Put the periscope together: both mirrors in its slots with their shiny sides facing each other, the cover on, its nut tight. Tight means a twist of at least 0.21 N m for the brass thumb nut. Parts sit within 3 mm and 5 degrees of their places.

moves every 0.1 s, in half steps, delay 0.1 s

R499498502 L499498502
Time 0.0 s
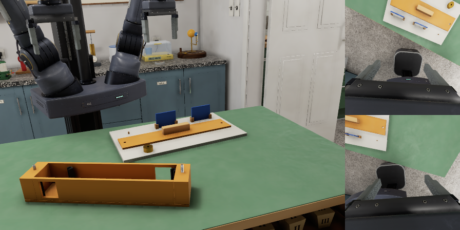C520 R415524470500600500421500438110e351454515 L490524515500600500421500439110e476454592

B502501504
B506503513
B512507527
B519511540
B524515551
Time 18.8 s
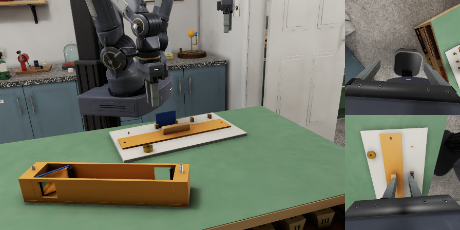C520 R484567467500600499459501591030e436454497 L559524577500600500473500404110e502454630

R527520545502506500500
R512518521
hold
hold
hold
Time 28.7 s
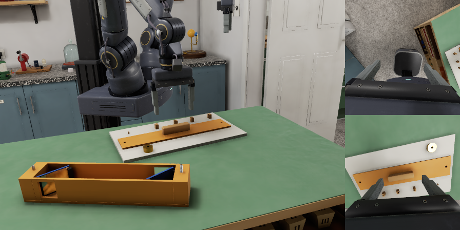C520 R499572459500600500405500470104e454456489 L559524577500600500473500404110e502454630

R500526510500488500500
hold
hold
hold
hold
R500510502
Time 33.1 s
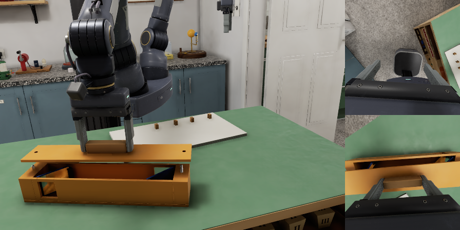C520 R462569390500600500400500509089e460476462 L559524577500600500473500404110e502454630

R494508490498502500500
hold
hold
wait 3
R500500502
R500502502502500500500
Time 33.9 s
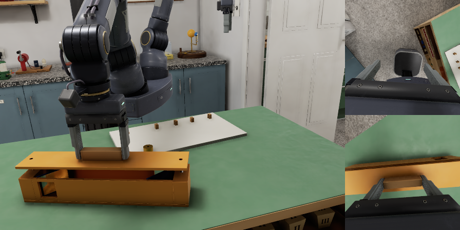C520 R461571387500600499401501511089e460480459 L559524577500600500473500404110e502454630

R498506502
R498508502
R500508502
R500508502
R500508502
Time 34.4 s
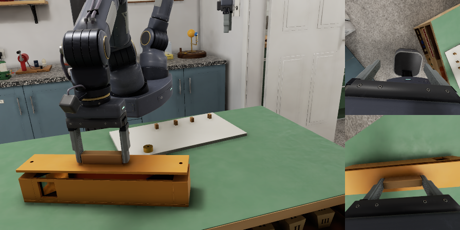C520 R461573387500600500401500511089e460481458 L559524577500600500473500404110e502454630

R497510503
R497508503
R498508502
R500508502
R500508502
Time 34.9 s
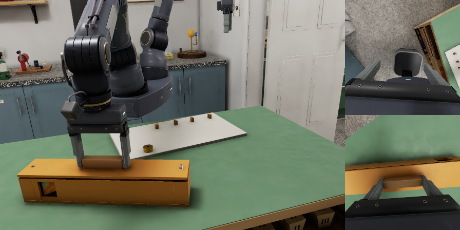C520 R461576387500600500401500511089e461482457 L559524577500600500473500404110e502454630

hold
hold
hold
hold
hold
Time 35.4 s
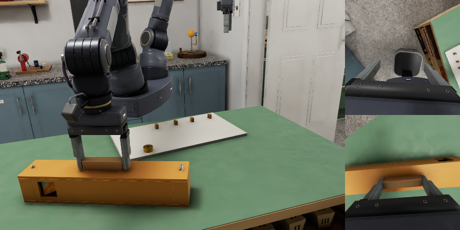C520 R461577387500600500401500511089e461483457 L559524577500600500473500404110e502454630

hold
R500498502
hold
hold
hold
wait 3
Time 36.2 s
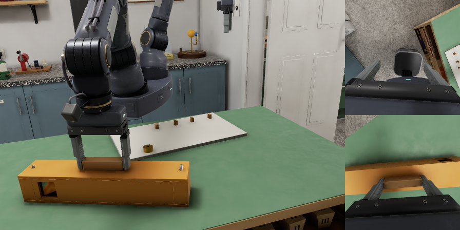C520 R461577387500600500401500511089e461483457 L559524577500600500473500404110e502454630

hold
hold
R500498502500500500521
hold
hold
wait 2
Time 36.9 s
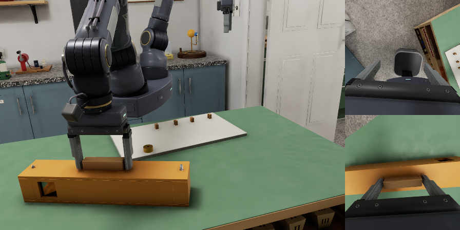C520 R461577387500600500401500511105e461483457 L559524577500600500473500404110e502454630

hold
R498492502
R498484502
R499468504500494500500
R504446511500480500500
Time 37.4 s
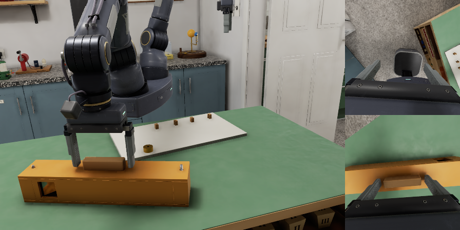C520 R461575387500600500401500510110e461482457 L559524577500600500473500404110e502454630

R509436524500460500460
R515444544500442500460
R520460558500430500460
R526482567500426500500
R527496572500426500460
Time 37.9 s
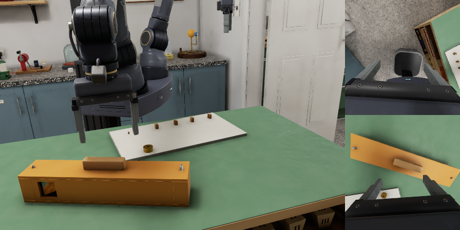C520 R465562396500600500406500465095e458472466 L559524577500600500473500404110e502454630

R526502575500426500460
R525504573500426500467
R527504573500426498500
R527504573502426500500
R527504573502426500500
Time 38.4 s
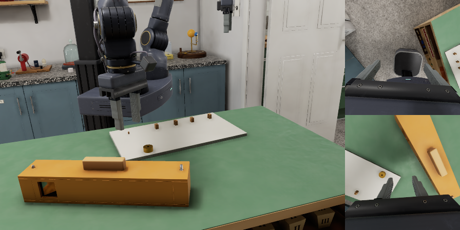C520 R472563415500600500449500414041e452463477 L559524577500600500473500404110e502454630

R527508572500424500500
R524516569500426500500
R522532560500426500500
R515552542500426498500
R507562524500432500500
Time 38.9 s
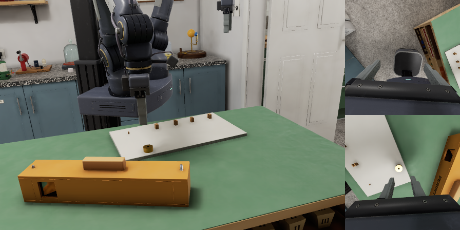C520 R479569432500600500515500401040e449459484 L559524577500600500473500404110e502454630

R502562511500438500500
R500548502500450500500
R498534502500466500500
R498520502500482500500
R498508502500492500500
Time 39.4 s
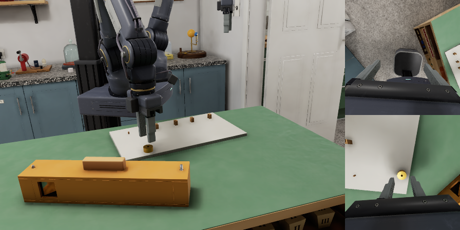C520 R480582434500600500557500418040e452463477 L559524577500600500473500404110e502454630

hold
hold
R499506504
R501514506500502498500
R501526506
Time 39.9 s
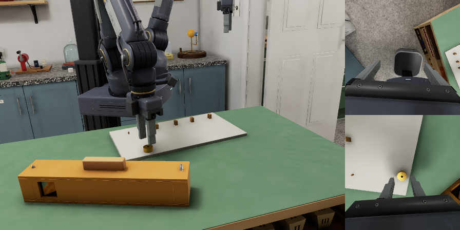C520 R480584434500600500559500419040e453464475 L559524577500600500473500404110e502454630

R501530504498502500500
R500528502
R500520502
hold
hold
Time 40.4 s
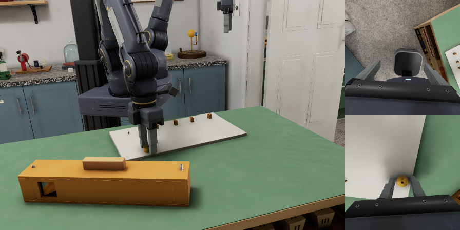C520 R480591434500600500558500418040e455467472 L559524577500600500473500404110e502454630

R498498502
R498498502500500500474
hold
hold
hold
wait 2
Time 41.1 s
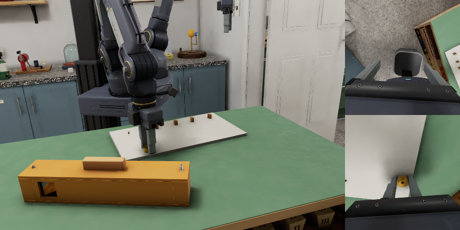C520 R480591434500600500558500418027e455467471 L559524577500600500473500404110e502454630

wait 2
R500488502
R500474502500498500500
R500458500500488500500
R503444497500476500500
R508422483500456500500
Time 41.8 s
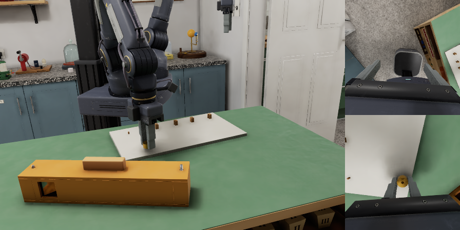C520 R480587434500600500560500420027e454465474 L559524577500600500473500404110e502454630

R514408466500440500500
R526414438500430500500
R537436414500426500500
R545464395500422500500
R547484388500424500500
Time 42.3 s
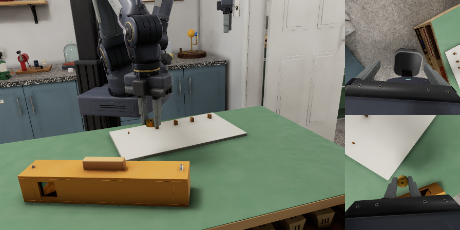C520 R486567422500600500592500462027e451463476 L559524577500600500473500404110e502454630

R548496384498422498500
R544498391498426498500
R534504417498442500500
R522508447498464500500
R516510463498472500500
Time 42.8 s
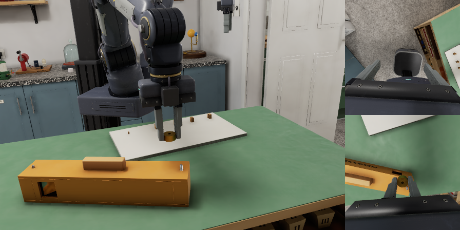C520 R497566394500600501597500525027e460481458 L559524577500600500473500404110e502454630

R516510467498474500500e494552464
R512518474498478500500e478554462
R501522484498488500500e475542472
R501516494e487524485
R502506500500498500500
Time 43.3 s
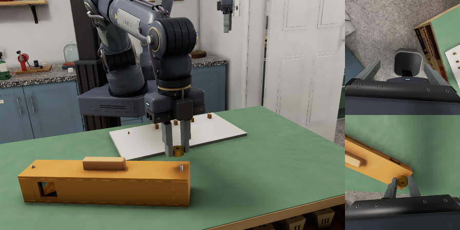C520 R501571386500600500590500545027e457494449 L559524577500600500473500404110e502454630

hold
hold
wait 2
R497496503
hold
hold
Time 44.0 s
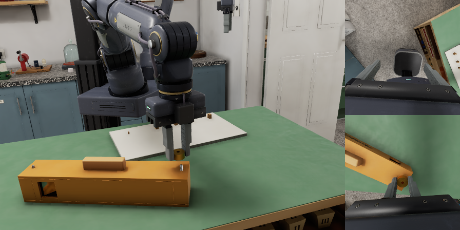C520 R501571386500600500589500545027e458495449 L559524577500600500473500404110e502454630

hold
R500498502
R502500498
R503502495
R504502493
R504502493e501518494
R504502493e498522491
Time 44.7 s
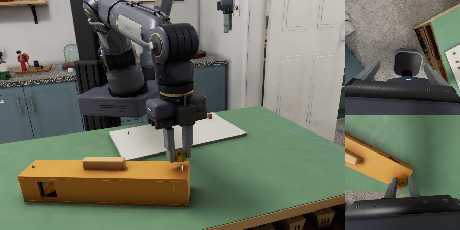C520 R502572385500600501589500545027e459496448 L559524577500600500473500404110e502454630

R501504494
R500506498
R500508502
R499508504
R497510503
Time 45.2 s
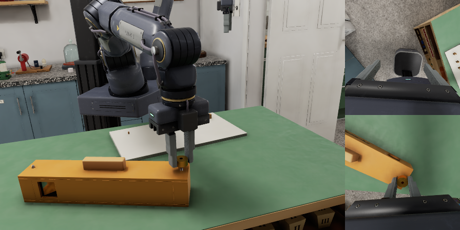C520 R502574383500600500589500545027e459500446 L559524577500600500473500404110e502454630

R499510504
R500506502
R500502502
hold
hold
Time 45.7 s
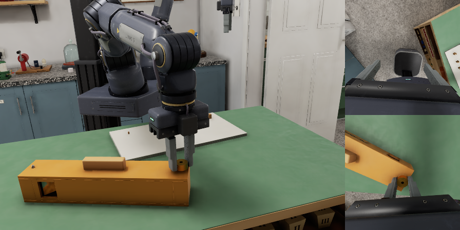C520 R502576383500600500589500545027e459500446 L559524577500600500473500404110e502454630

hold
hold
hold
hold
hold
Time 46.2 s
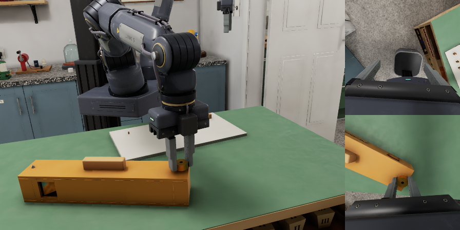C520 R502576383500600501589500545027e459501446 L559524577500600500473500404110e502454630

R500502502498526500500
R500502502498558500500
R500502502500590500500
R500502502500612500500
R498502502500620500500
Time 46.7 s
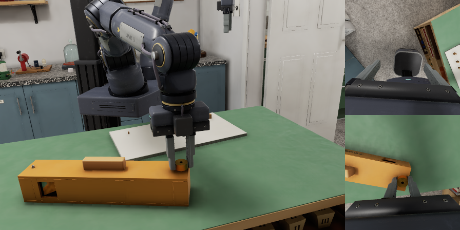C520 R502576383500600500600500510027e460500447 L559524577500600500473500404110e502454630

R498502502500624500500
R498502502500624500500
R498502502500624500500
R498502502500626500500
R498502502500626500500
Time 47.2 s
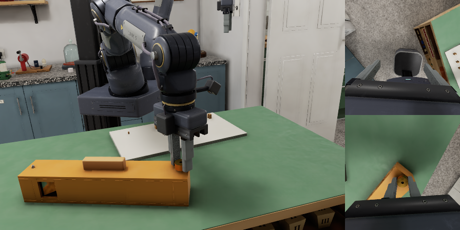C520 R502576383500600500555500416027e463497448 L559524577500600500473500404110e502454630

R498502502500626500500
R498502502500626500500e509498504
R497502503500624500500
R497502503500624500500
R497502503500626500500
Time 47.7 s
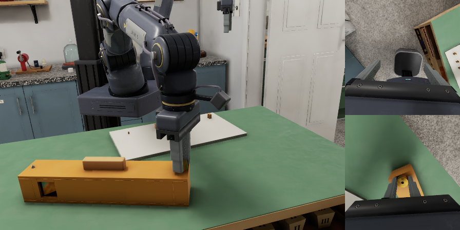C520 R502576383500600500439500421027e467496450 L559524577500600500473500404110e502454630

R497502503500624500500
R497502503500624500500
R497502503500624500500
R497502503500626500500
R497502503500626500500
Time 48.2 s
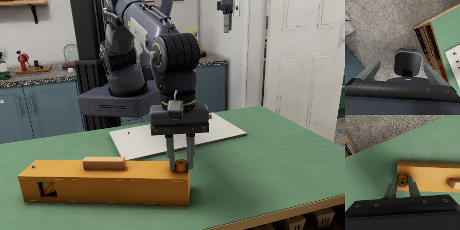C520 R502576383500600500400500508027e470495452 L559524577500600500473500404110e502454630

R499502504500626500500
R499502504500626500500
R499502504500626500500
R499502504500626500500e512504503
R500502502500626498500
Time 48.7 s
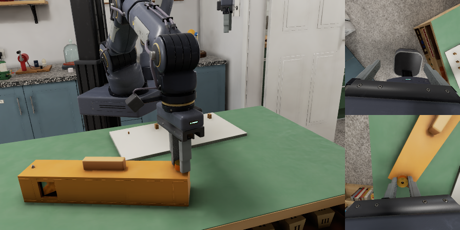C520 R502576383500600500464500593027e475495453 L559524577500600500473500404110e502454630

R500502502500624498500
R500502502500626500500
R500502502500618500500
R500502502500588500500
R500500502500554500500
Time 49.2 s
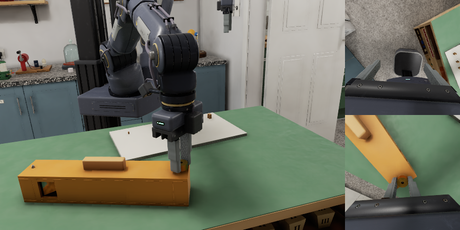C520 R502577383500600500567500575027e478495455 L559524577500600500473500404110e502454630

R500500502500536500500
R500500502500532500500
R500502502500532500500
R498502502500530500500e531510509
R498504502500530500500e558522517
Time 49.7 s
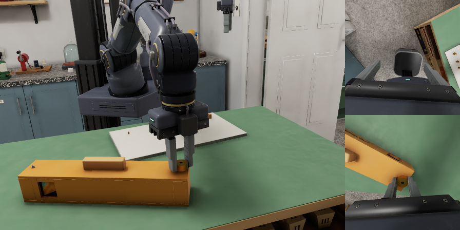C520 R502577383500600500590500544027e480495455 L559524577500600500473500404110e502454630

R498502502500530500510e571536520
R500500500500520500500
Re521518505
hold
hold
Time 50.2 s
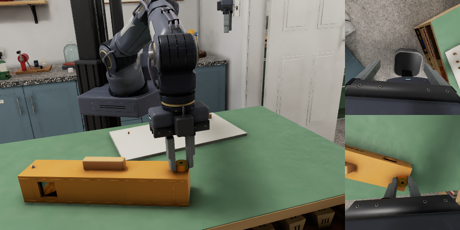C520 R502577383500600500597499526027e491500459 L559524577500600500473500404110e502454630

hold
hold
hold
R498498502500474500500
R498498502500442500500
R499496504500412500500
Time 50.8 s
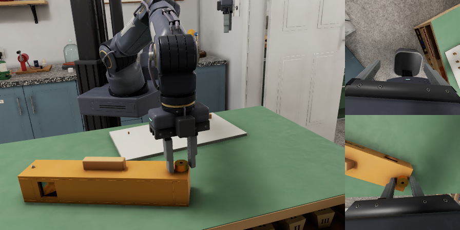C520 R502577383500600501592500538037e492500459 L559524577500600500473500404110e502454630

R499496504498390500500
R500496502498378500500
R498496502500378500500
R498496502500376500500
R498496502500376500500
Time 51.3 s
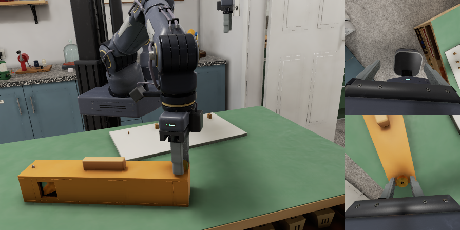C520 R502577383500600500516500599037e488498458 L559524577500600500473500404110e502454630

R500496502500378500500
R499498504500378500500
R499498504500378500500
R500496502500378500500
R500496502500378500500
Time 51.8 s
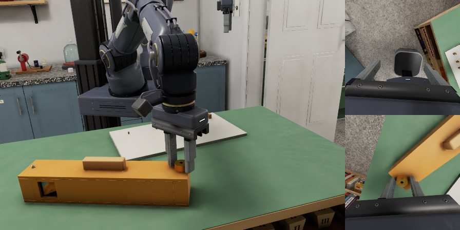C520 R502577383500600500418500558037e484496456 L559524577500600500473500404110e502454630

R498498502500380500500
R500498502500378500500
R498498502500378500500e491500496
R499498504500376500500
R499498504500376500500
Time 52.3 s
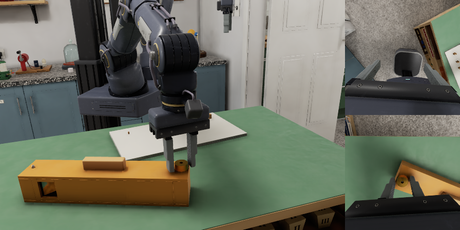C520 R502577383500600500412500453037e480495455 L559524577500600500473500404110e502454630

R500496502500374500500
R498498502500378500500
R500498502500376500500
R498498502500378500500
R500496502500378500500
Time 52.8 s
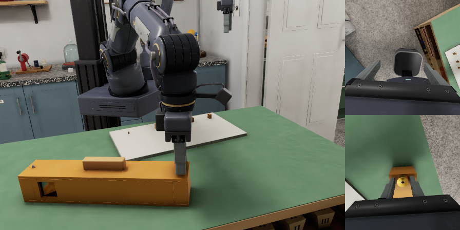C520 R502577383500600500504500400037e475495453 L559524577500600500473500404110e502454630

R497498503500376500500
R499498504500374500500
R498498502500376498500
R500496502500378498500
R498498502498384500500
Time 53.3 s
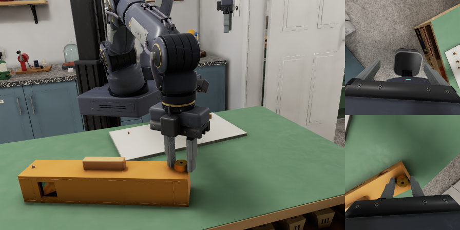C520 R502577383500600501591500459037e471495452 L559524577500600500473500404110e502454630

R499498504498416500500
R498498502500450500500
R500498502500470500500
R500498502500474500500
R499496504500474500500
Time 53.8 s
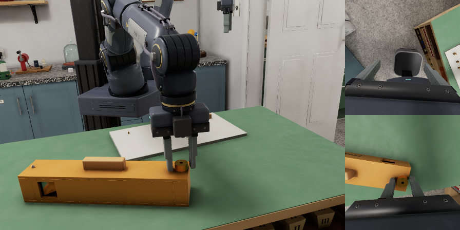C520 R502577383500600500598500517037e468496451 L559524577500600500473500404110e502454630

R498496502500474500500
R499500504500472500500e483508492
R499500504500472500500e459520481
R499498504500474500478e444530475
R498496500
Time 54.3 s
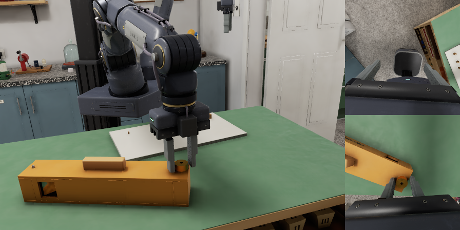C520 R502577384500600500591500541037e464497449 L559524577500600500473500404110e502454630

hold
R502496502500498500500
hold
hold
hold
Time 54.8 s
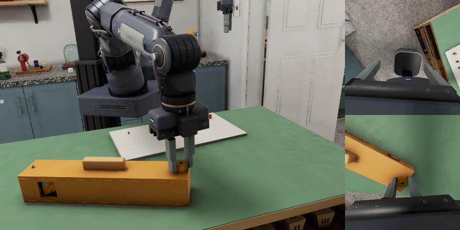C520 R502577383500600501589500545027e460500447 L559524577500600500473500404110e502454630

R500496502498528498500
R500496502498558498500
R500496502500590500500e505498503
R500496502500610500500
R500496502500622500500
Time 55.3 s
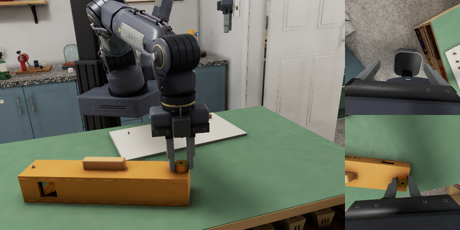C520 R502577383500600500600500500027e460499447 L559524577500600500473500404110e502454630

R498496502500624500500
R497496503500622500500
R497496503500624500500
R497496503500626500500
R498496502500622500500
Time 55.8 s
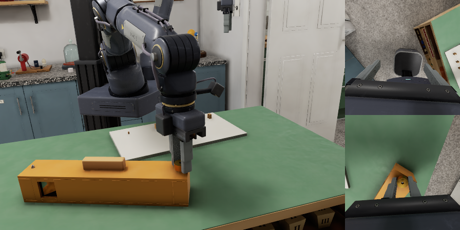C520 R502577383500600500543500410027e464497449 L559524577500600500473500404110e502454630

R498496502500622500500
R498496502500622500500
R497496503500624500500e512498503
R497496503500622500500
R499496504500622500500
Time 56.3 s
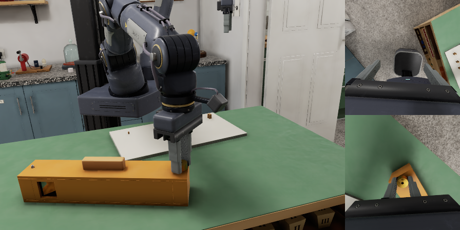C520 R502577383500600500438500422027e467495450 L559524577500600500473500404110e502454630

R500496502500622500500
R500496502500624500500
R500496502500624500500
R500496502500624500500
R500496502500624500500
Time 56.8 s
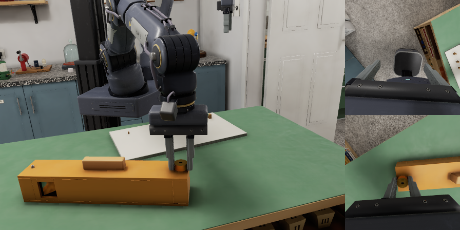C520 R502577383500600500402500521027e471495452 L559524577500600500473500404110e502454630

R500496502500624500500
R499496504500622500500
R499496504500624500500
R500496502500622500500
R500496502500626500500e512504503
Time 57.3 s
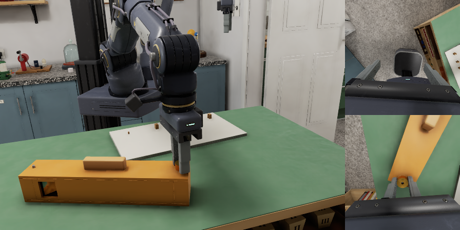C520 R502577383500600500476500597027e476495453 L559524577500600500473500404110e502454630

R500496502500622500500
R497496503500622500500
R497496503500618500500
R497496503500588500500
R498496502500554500500
